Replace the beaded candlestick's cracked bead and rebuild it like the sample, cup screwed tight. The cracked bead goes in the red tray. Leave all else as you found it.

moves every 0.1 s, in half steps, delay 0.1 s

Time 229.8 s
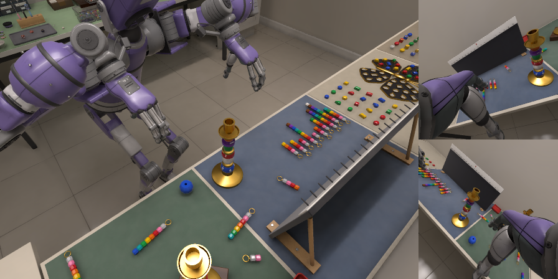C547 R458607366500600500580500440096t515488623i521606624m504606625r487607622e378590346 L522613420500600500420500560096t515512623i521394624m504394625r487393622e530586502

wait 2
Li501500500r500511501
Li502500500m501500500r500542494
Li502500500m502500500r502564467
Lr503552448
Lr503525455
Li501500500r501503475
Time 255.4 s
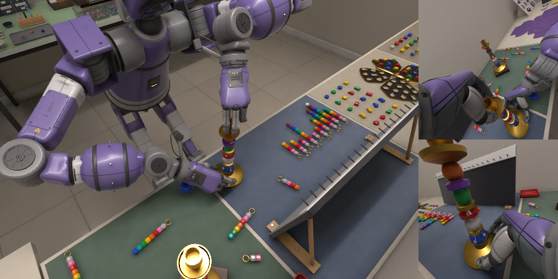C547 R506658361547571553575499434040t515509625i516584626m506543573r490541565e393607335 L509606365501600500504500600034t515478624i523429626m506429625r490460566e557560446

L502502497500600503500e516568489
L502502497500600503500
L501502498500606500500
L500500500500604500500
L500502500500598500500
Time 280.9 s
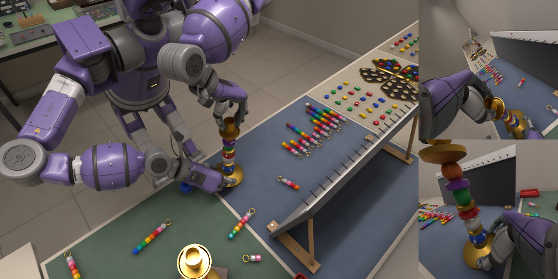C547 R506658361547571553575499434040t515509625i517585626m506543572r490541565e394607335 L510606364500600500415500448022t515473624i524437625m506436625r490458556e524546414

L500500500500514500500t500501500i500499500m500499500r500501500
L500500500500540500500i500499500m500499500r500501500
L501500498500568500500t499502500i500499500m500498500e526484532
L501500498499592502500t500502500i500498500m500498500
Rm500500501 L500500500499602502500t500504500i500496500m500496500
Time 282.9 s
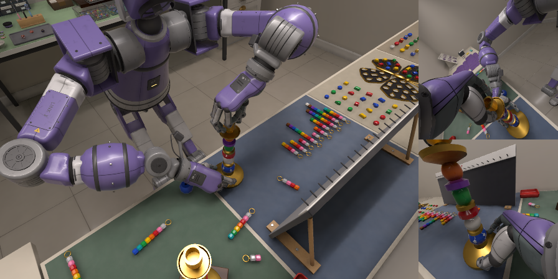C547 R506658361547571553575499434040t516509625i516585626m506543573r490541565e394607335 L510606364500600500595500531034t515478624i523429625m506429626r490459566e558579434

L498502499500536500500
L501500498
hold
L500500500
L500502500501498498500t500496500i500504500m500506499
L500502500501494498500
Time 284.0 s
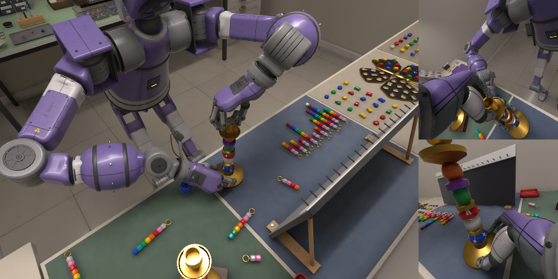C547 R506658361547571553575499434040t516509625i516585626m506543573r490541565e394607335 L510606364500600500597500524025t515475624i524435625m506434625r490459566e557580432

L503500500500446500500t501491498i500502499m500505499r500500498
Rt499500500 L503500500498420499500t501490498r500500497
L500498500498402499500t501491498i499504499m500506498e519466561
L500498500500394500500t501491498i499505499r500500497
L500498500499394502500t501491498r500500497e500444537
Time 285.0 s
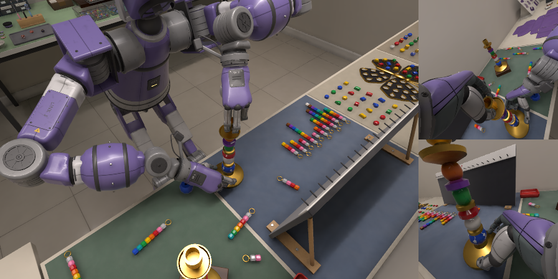C547 R506658361547571553575499434040t515509625i516585626m506543573r490541565e394607335 L510606364500600500473500596022t515472624i524435625m506435625r490459559e555558441

Rt500501500i499498500m500500499 L500498497500390500500
Rr500500499 L500498500501388498500r500499498e426458421
L500498500501388498500
Ri499499500m500500499 L501498498501392498500e429484431
Rt499500500 L501498498500390500500e431488439
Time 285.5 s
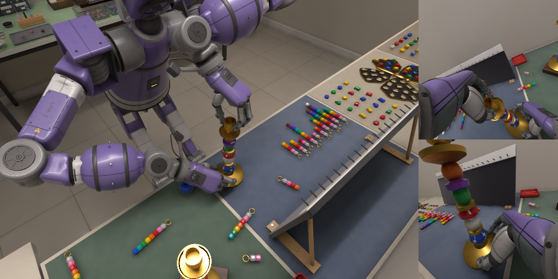C547 R506658361547571553575499434040t516509625i517585626m506543572r490541564e394607335 L510606364500600500404500528022t515472624i524436625m506436625r490458556e537549422

L500498500500396500500e433482453
L500498500500404500500e440484463
Rm500500501 L498498499500426500500e451484476
Rt499501500 L500498500502462501500
Rt499502500i498498500m500500499 L500496500
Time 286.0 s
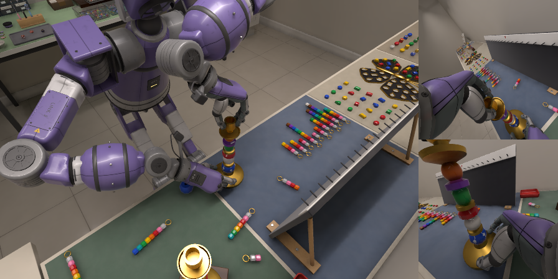C547 R506658361547571553575499434040t516509625i517585626m506543572r490541564e394607335 L510605364500600500414500449022t515473624i524436625m506436625r490458556e524545414

Rr500500499 L500498500500500500500
Ri499497500
Rm500500499
Ri499498500r500500499
R500500500500500500500
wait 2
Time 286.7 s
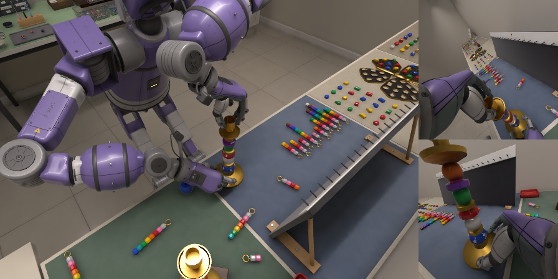C547 R506658361547571553575499434040t515509625i516584626m506543570r490541562e393607335 L510605364500600500414500448022t515473624i524436625m506436625r490458556e524545414

hold
L500494500
R498498499t500498500i500502500m500500501r500500501 L502484501
R490486490502500501500t500493500i500507500m500500503r500500503 L508472506500506500500
R480470480t500489500i500510500m500500504r500500504 L514466511500518500500
R469446467 L518472513500542500500
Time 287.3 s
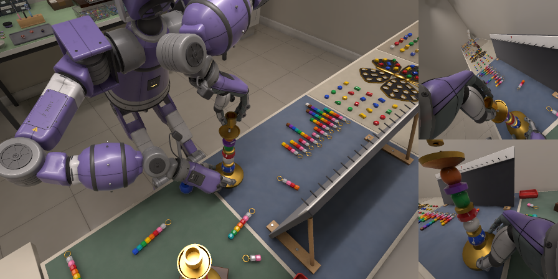C547 R504655359547570553575500434048t515504625i516591626m506543573r490541565e391604335 L511600365500600500411500453022t515473624i524436625m506436625r490458556e525543417

R466426462 L518486513500564500500
R482410477 L521492515500574500500e550488557
R503398500 L526492519500578500500e557492567
R515394513 L529492521500578500500e563502573
R517394517 L530492520500576500500e568518577
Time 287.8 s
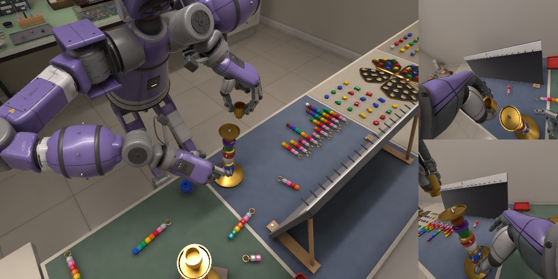C547 R501631355547570553575500434055t515498625i515594626m506543574r490541566e386588335 L517597370500600500402500517022t515473624i524436625m506436625r490458556e539541433

R517394517 L530492520500578500500e576544576
R515400516 L527492520500578500500e578564572
R513418512 L529492521500578500500e571570575
R510442507 L532492521500578500500
R505474504 L530494520500576500500
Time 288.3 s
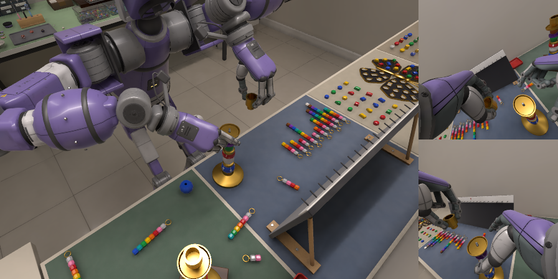C547 R504607358547571553575500434055t515498625i515594626m506543574r490541566e389578335 L525595375500600500438500578022t515473624i524436625m506436625r490458556e557555453

R502492501500500500500 L527492520502576501500
R500500500 L529492521502578501500
L530492520500578500500e517544557
L530494520498576499500e510532544
L529492519498574499500
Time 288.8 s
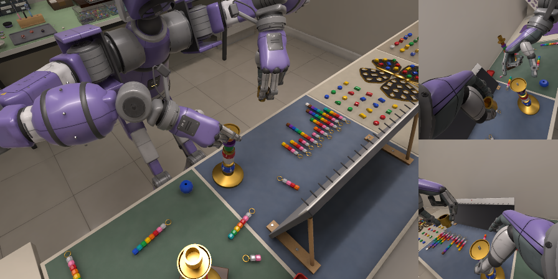C547 R504606359547571553575500434055t515498625i515594626m506543574r490541566e389578334 L533593381500600500504500600022t515473624i524436625m506436625r490458556e563568470

L522494514500560500500
L516496509500544500500
L506498505501522498500
Lt500490498r499499500
hold
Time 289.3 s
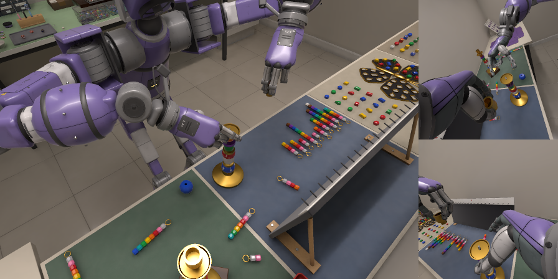C547 R504606359547571553575500434055t515498625i515594626m506543574r490541566e389578334 L536592383500600500536500593022t515472624i524436625m506436625r490457556e564571471

hold
hold
Re504512498
Re504530495 Le500500500
Re506542495 L500500500e500500500
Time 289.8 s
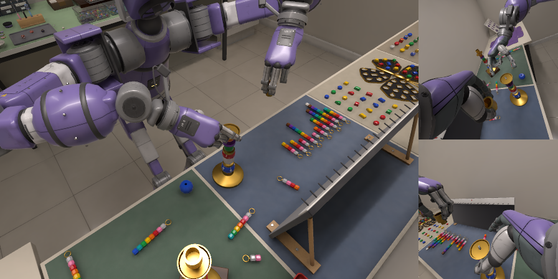C547 R504606359547571553575500434055t515498625i515594626m506543574r490541566e390581334 L536592383500600500536500593022t515472624i524436625m506436625r489457556e564571471

Re508546496
Re510542497
Re511542498
R500500500e508548499
Re517550500
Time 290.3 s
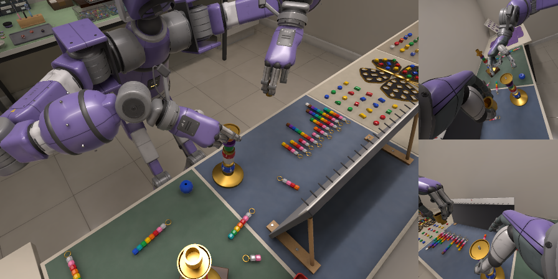C547 R504606359547571553575500434055t515498625i515594626m506543574r490541566e392593333 L536592383500600500536500593022t515472624i524436625m506436625r489457556e564571471

Re519552501
hold
Re509516502
hold
hold
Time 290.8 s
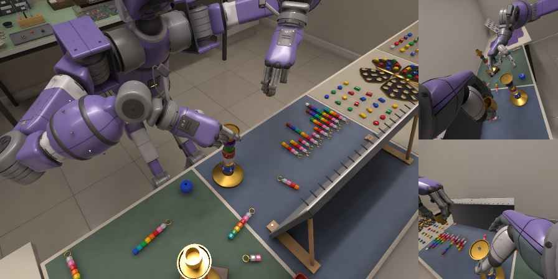C547 R504606359547571553575500434055t515498625i515594626m506543574r490541566e394600334 L536592383500600500536500593022t515472624i524436625m506436625r489457556e564571471

hold
R509514512t500503500i500497500
R519528521
R522532524t500503500i500497500
R520528520t500503500i500497500
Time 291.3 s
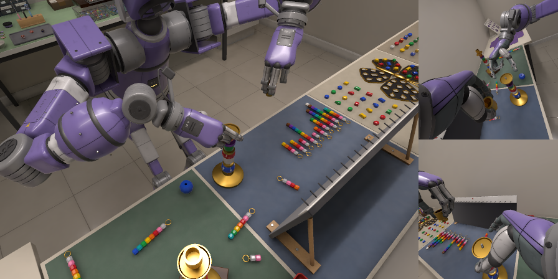C547 R508611362546571553575500434051t515501625i516591626m506543574r490541566e398603333 L536592383500600500536500593022t515472624i524436625m506436625r489457556e564571471

R511518513t500503500i500497500
Rt500503500i500497500
Rt500503500i500497500
Rt500503500i500496500
Rt500503500
Rt500503500i500496500
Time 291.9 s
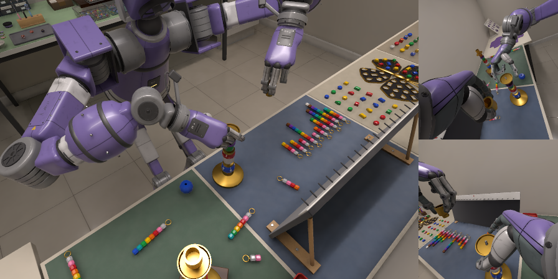C547 R509613364547571553575500434043t515507625i516585626m506543574r490541566e399605333 L536592383500600500536500593022t515472624i524436625m506436625r489457556e564571471

Rt500503500i500496500
hold
Rt500503500i500496500
Ri500496500
Rt500503500i500495500
Rt500503500i499500500
Rt500504500
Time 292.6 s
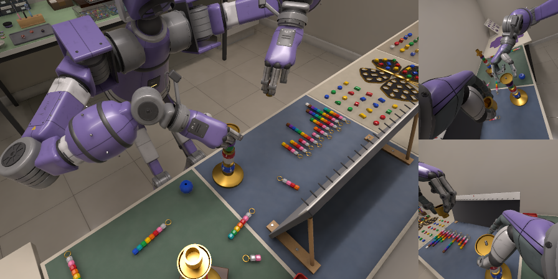C547 R509613363547571553575500434035t515511625i516579626m506543574r490541566e399605333 L536592383500600500536500593022t515472624i524436625m506436625r489457556e564571471

hold
Rt500501499i500496499
Rt500504499i501490499m500500498r500500498
Rt500509499i501486498m500500497r500500497
R500498500t500510499m500500497
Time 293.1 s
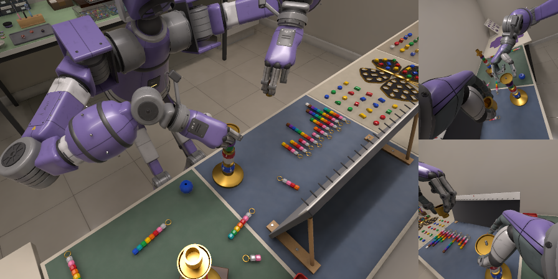C547 R509613363547571553575500434033t515513624i515578625m506544573r490541565e399605333 L536592383500600500536500593022t515472624i524436625m506436625r489457556e564571471

R500490500t500512499i501487498m500500497r500500497
R500482500t501512499m500500497r500500497
R499474502m500500497
R497470498m500500497r500500497
R491468481m500500497
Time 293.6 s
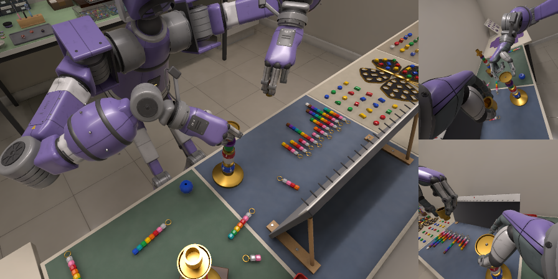C547 R509609364547571553575500434032t515513624i515577625m506544569r490541561e400602333 L536592383500600500536500593022t515472624i524436625m506436625r489457556e564571471

R486472462 Li498505498m501504498
R477498443m500500497r500501497
R473528433
R475562442e451514516
R484588461m500501498r500501499e463524517
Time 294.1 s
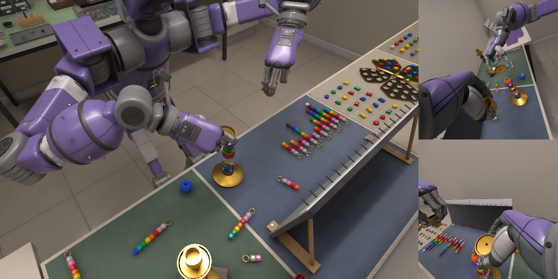C547 R504609351547571553575500434032t515513624i515577625m506544564r490542557e391602335 L536592383500600500536500593022t514473624i523436625m507436625r489457556e564571471

R490598473e473532517
R491600476e478532516
R489598474e479526515
R489598474
R489598477
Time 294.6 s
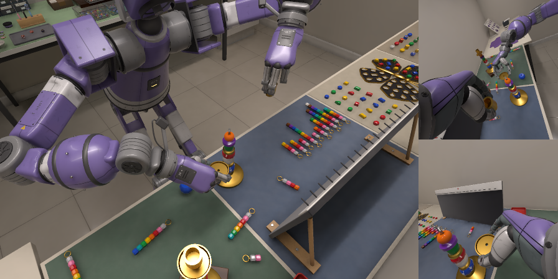C547 R501635343547571553576500434033t515513624i515577625m506545563r490543556e385610339 L536592383500600500536500593022t514473624i523436624m507436625r489457556e564571471

R493598482
R497586490 Lt501489497i500504499
R498572496
R498548499
R498528499
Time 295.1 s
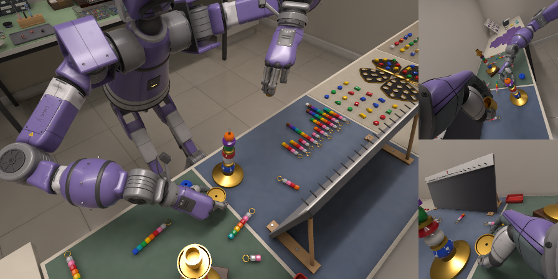C547 R500656340547571553576500434033t515513624i515577625m506545563r490543556e385617341 L536592383500600500536500593022t515472624i523435625m507435625r489457556e564571471

R500514500
hold
hold
R500502500500496500500t500506500i501494500
R500502500500494500500t499500500i500500501
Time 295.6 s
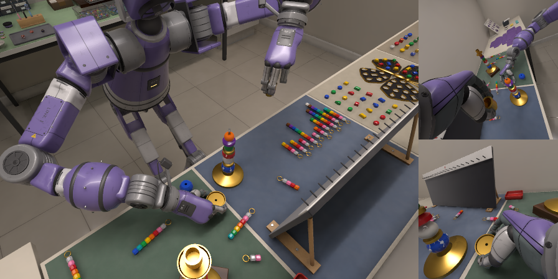C547 R500660340546571554576500435033t515513624i515577625m506545563r490543556e385618342 L536592383500600500536500593022t515472624i523435625m507435625r489457556e564571471

R500500500500494500500t500499500i500501500
Rt500498500i500502500
Rt500498500i500502499
R500498497t500497500i500503500
R493488490t500496500i500506500m500499504r500499504
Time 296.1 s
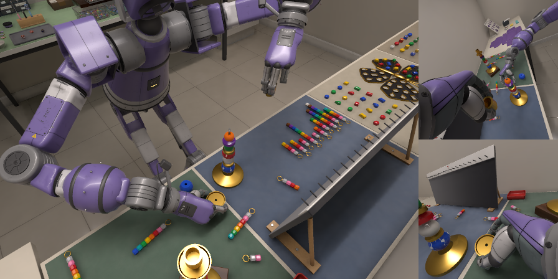C547 R499660340545571555578500437037t516511624i515580625m506545563r490543556e386618342 L536592383500600500536500593022t515472624i523435625m507435625r489457556e564571471

R483472483t500497500m500498507r500498506
R481446486500502500500t499500500i500503500m500498508r500498507e479466495
R487426498m500500506r500499505e480460493
R502420524t500501500m500501505r500500504
R517422547500502500500
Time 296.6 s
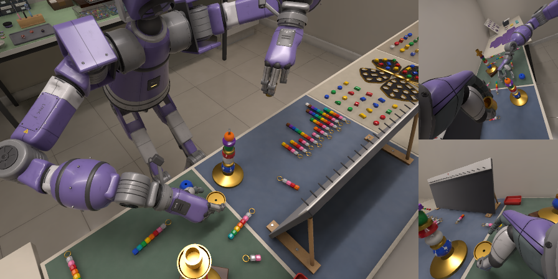C547 R496650337545571555577500436041t515508624i515585625m506543571r490540563e382612341 L536592383500600500536500593022t515472624i523435625m507435625r489457556e564571471

R525424558
R527422562500502500500
R526428559
R522430554501502498500
R518446543
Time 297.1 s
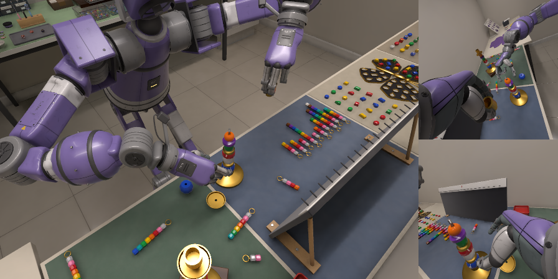C547 R502629352546571554576500435041t515508624i515585625m506544574r490541566e387608338 L536592383500600500536500593022t515472624i523435625m507435625r489457556e564571471

R513462529
R507482515502500501500
R502494507
R502500501500500500500 Lt502490497i499505499
R500500500
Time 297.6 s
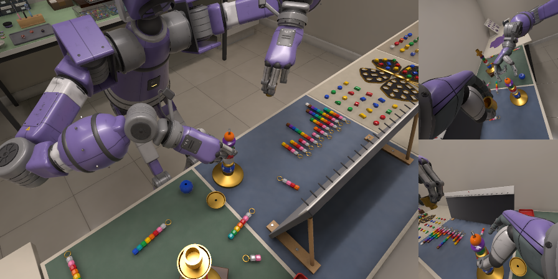C547 R505621359546570554575500434041t515508624i515585625m506544574r490541566e392607336 L536592383500600500536500593022t515472624i523435625m507435625r489457556e564571471

hold
hold
hold
R510514510t500504500i500495500
R519530521e518514499
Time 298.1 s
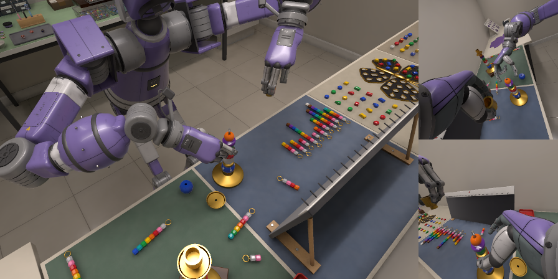C547 R505621359547570553575500434041t515508624i515585625m506544574r490541566e393608336 L536592383500600500536500593022t516472624i523435625m507435625r489457556e564571471

R521534525t500504500i500495500
R517526520t500504500i500495500
R511514513i500495500
Rt500503500i500495500
Rt500504500i500495500
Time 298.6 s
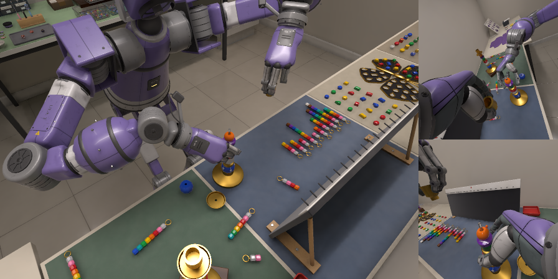C547 R509627364546570554575500434031t515514624i515576625m506544574r490541566e397612336 L536592383500600500536500593022t516472624i523435625m507435625r489457556e564571471

Rt500504500i500495500
Rt500504500i500495500
Rt500504500i500495500
Rt500505500i500495500
Rt500505500i500495500
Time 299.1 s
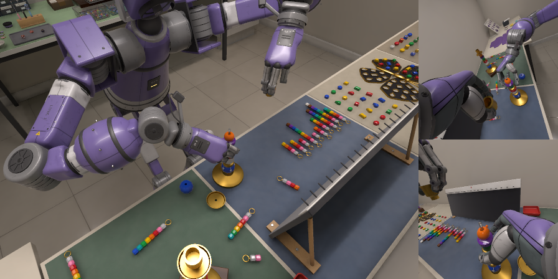C547 R509627364546570554576500434022t515520625i515569625m506544574r490541566e397612336 L536592383500600500536500593022t516472624i523435625m507435625r489457556e564571471

Rt500505500i500495500
Rt499505500i500495500 Lt500491498
Rt500505500i500499500
Rt500505500
Rt500502499i500496499
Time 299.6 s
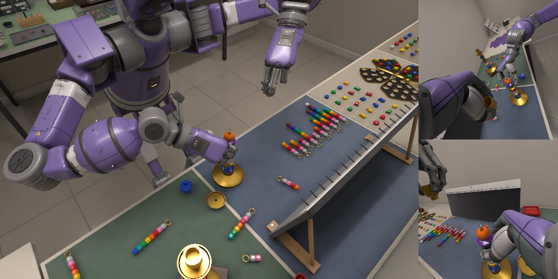C547 R509627364547570554575500434013t515526625i515566626m506544574r490541566e397611336 L536592383500600500536500593022t515472624i523435625m507435625r489457556e564571471

Rt500505499i501491498m500500499r500500499
Rt501509497i502486496m500500497r500500497
Rt501511497i502486496
Rt501512497m500500497r500500497
R500498500m500500497r500500497
R500484500m500500497
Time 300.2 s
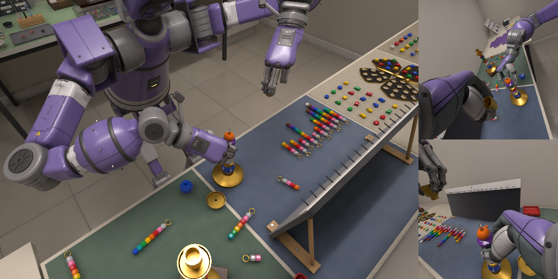C547 R509627364546570554575500434012t515527624i515564625m506544571r490541563e397612336 L536592383500600500536500593022t515472624i523435625m507435625r489457556e564571471

R498462499m500500497r500500497
R498436499
R500418500m500500497r500501497
R499422502
R503434500
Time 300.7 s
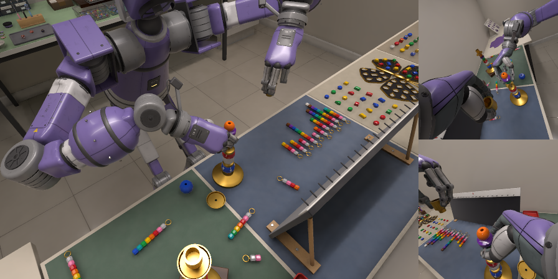C547 R509613364547570554575500434012t515527624i515564625m507544566r490541558e400605333 L536592383500600500536500593022t515472624i523435625m507435625r489457556e564571471

R517452490m500500497r500501498
R533468479
R548504468e538498496
R558540465
R554572468
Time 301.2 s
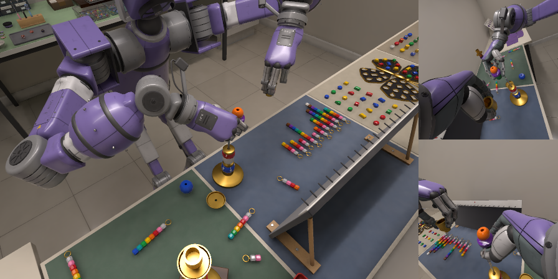C547 R517607359546571554576500435012t515527624i515564625m507544563r490542556e409603332 L536592383500600500536500593022t515472624i523435625m507435625r489457556e564571471

R541588475
R534596478
R533596479
R534594480e518538513
R534598480e519536514
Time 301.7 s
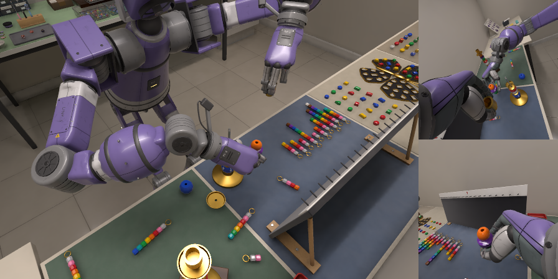C547 R528630352546570554576500435012t515527624i515564625m507544563r490542556e414615335 L536592383500600500536500593022t515472624i523435625m507435625r489457556e564571471

R529596481
R522596487
R514586491
R506570495
R501550498
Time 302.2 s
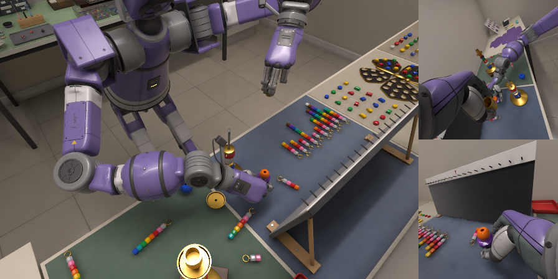C547 R534654349546570554576500435012t515527624i515564625m507544563r490542556e418625340 L536592383500600500536500593022t515472624i523435625m507435625r489457556e564571471

R500530500
R500512500
hold
hold
R500500500500496500500t501509498i502491498m500501500r500501500
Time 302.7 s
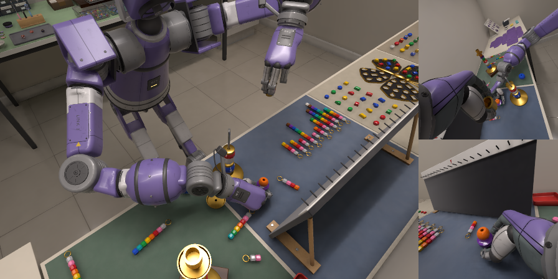C547 R534660349547570554576500434012t515527624i515564625m507544563r490542556e418626341 L536592383500600500536500593022t515472624i523435625m507435625r489457556e564571471

R501500498500494500500t500503499i500497499r500501500
Rt500499500i500501500m500499500r500499500
R500500500500498500500t500499500m500499500r500499500
Rt500498500i500502500
R498498499t500498500i500502500
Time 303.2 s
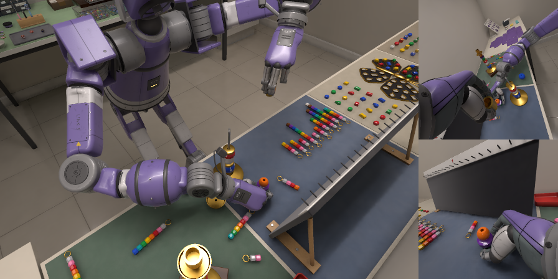C547 R534660349545570555578500437014t515526624i515566626m507544563r490542556e418625340 L536592383500600500536500593022t515472624i523435625m507435625r489457556e564571471

R489484487t500494500i500507500m500500502r500500502e490482490
R477466478t500490500i500511500m500500506r500499505
R456446472t500487500i500514500m500499507r500498507
R438434479t500491500m500500506r500498506
R422436505m499500505r500499505
